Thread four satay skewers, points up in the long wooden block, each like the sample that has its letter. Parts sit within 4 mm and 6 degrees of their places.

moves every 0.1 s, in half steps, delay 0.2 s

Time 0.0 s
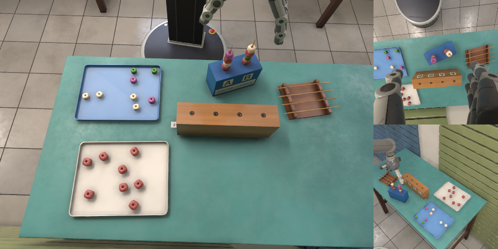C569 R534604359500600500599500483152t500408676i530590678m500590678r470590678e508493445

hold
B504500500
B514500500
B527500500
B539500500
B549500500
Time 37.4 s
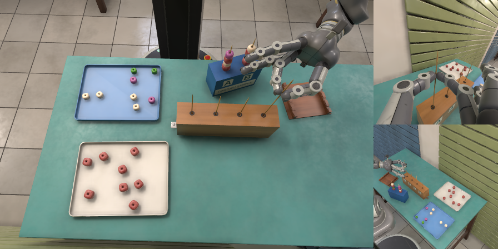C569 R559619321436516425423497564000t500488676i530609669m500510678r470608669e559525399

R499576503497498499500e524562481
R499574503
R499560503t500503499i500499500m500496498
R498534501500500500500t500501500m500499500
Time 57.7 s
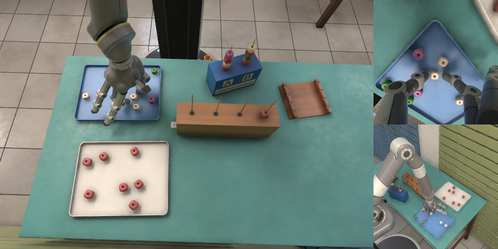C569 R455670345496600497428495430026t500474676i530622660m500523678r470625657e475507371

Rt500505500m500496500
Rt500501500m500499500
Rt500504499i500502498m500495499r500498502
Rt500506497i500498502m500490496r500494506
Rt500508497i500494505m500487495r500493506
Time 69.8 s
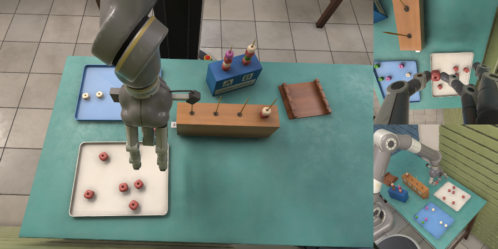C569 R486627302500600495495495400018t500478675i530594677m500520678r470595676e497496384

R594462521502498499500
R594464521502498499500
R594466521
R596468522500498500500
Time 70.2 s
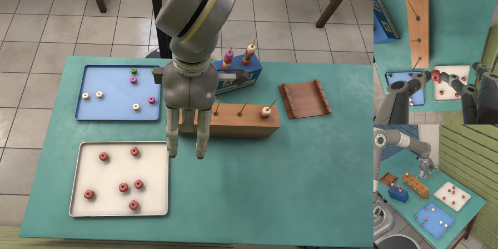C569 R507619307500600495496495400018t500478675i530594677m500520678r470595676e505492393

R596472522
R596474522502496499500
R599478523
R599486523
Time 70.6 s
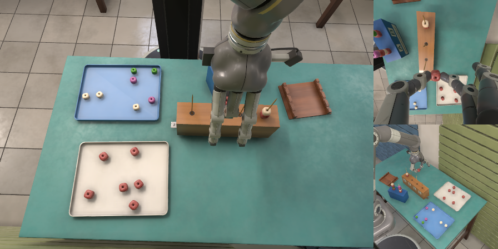C569 R528612312499600495497494400018t500478675i530594677m500520678r470595676e510490398

R596496522500498500500
R581508517
R560516513
R530512509
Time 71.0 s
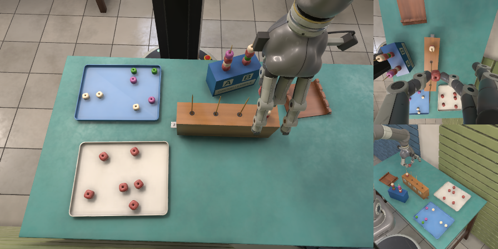C569 R550609317499600495499495400018t500478675i530594677m500520678r470595676e517492400

R508504503
hold
hold
hold
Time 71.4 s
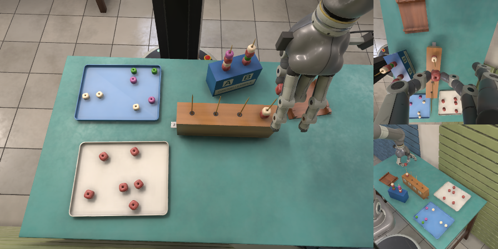C569 R556612319499600495499495400018t500478675i530594677m500520678r470595676e519493400

R506516498
R509532496
R507538497
R503534501
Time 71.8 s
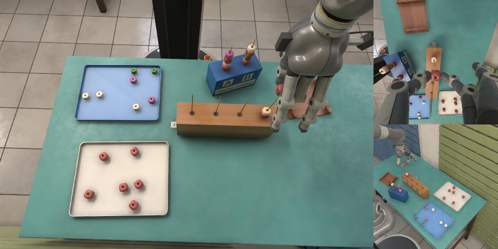C569 R556614319500600495499495400018t500478675i530594677m500520678r470595676e521494398

R499532503
R498536501e515512489
R500550500e518518486
R503564501e518522477
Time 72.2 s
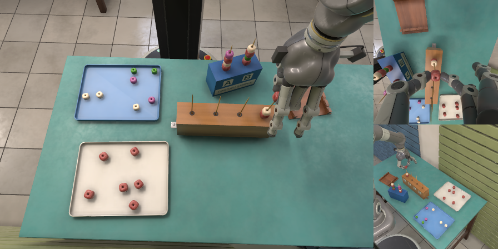C569 R557622319500600495499495400018t500478675i530594677m500520678r470595676e523497395

R501560502499500498500e517522478
R499548503t500506499m500491497
R499526503t500502499m500497499
Rt500499500m500501500
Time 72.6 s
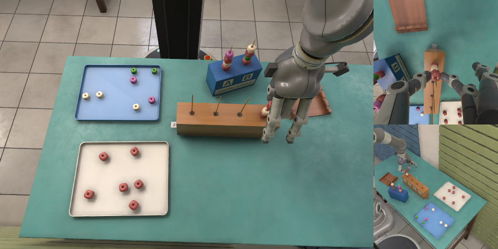C569 R557635319500600495499495400018t500478675i530594677m500520678r470595676e527502391

R500500500t500498500m500502500
Rt500497500m500503500
Rt500497500m500503500
hold
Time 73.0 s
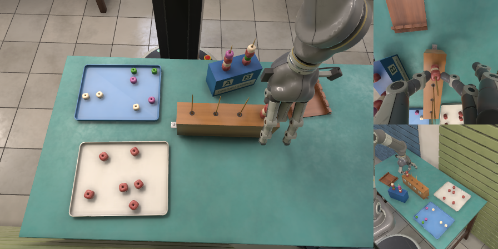C569 R557637319500600495499495400022t500476676i530594677m500522678r470595676e527502390

Ri500511494m500502500r500511494
R498494501t500497500i500519489m500503500r500517491
R496468502t500497500i500520488r500520488
R490438502i500519488r500516489
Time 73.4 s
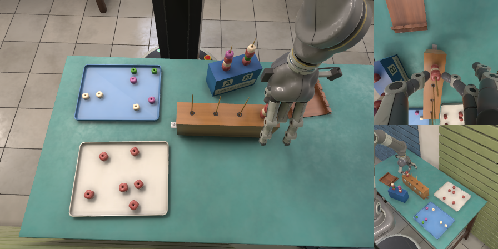C569 R557637319500600495499495400028t500474676i530599674m500525678r470600674e527502390

R476420506i500513490r500513490
R459414511t500499500i500508493m500501500r500509493
R440424517i500504496r500506495
R426438521i500503498
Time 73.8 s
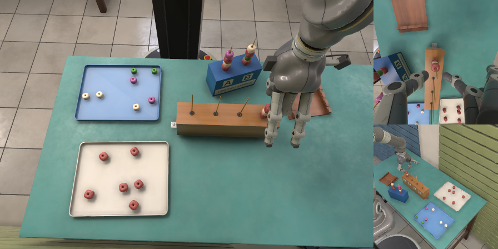C569 R554623320501600494499494400033t500471676i530621660m500527678r470620661e520494398

R412458523
R406478525r500501499
R403496527
R403510527
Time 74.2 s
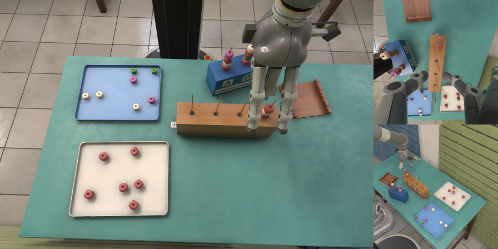C569 R536611325501600494499494400034t500471676i530625656m500527678r470624657e508486407

R404522526
R406530525
R411540525501502502500
R413548524
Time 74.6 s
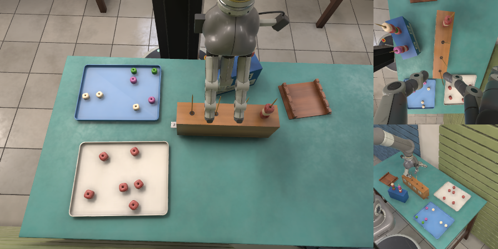C569 R515614330501600495499495400034t500471676i530625657m500527678r470624657e500483410

R416554523
R422560521
R426566521
R431572521
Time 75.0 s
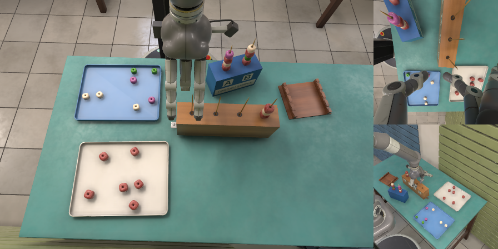C569 R496625335500600495499495400034t500471676i530625657m500527678r470625657e496484405

R436578519
R442580516
R449584513
R457588512
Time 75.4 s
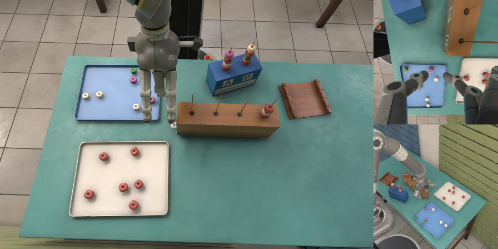C569 R481642340500600495499495400034t500471676i530625657m500528678r470625657e491490392

R467580510
R479564507
R491534504
hold
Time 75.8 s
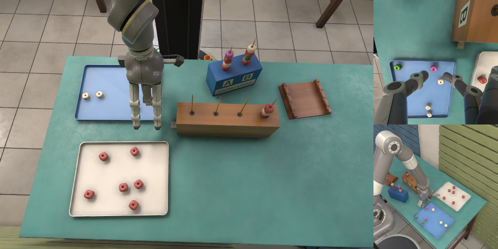C569 R472660342500600496499496400034t500471676i530625657m500528678r470625657e483500378

R500498500500502500500
hold
hold
R501516502
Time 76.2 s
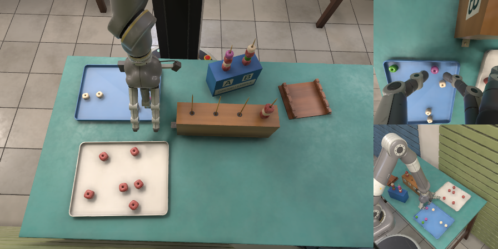C569 R471663342500600495498495400034t500471676i530625657m500528678r470625657e482501377

R503532501498500501500
R501538497
R499532498
R500518500
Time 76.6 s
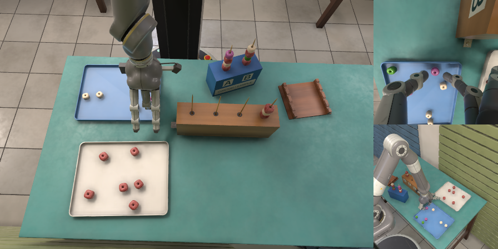C569 R471668342500600495498495400034t500471676i530625657m500528678r470625657e480505373

hold
R500504500t500504500m500495500
hold
Rm500495500
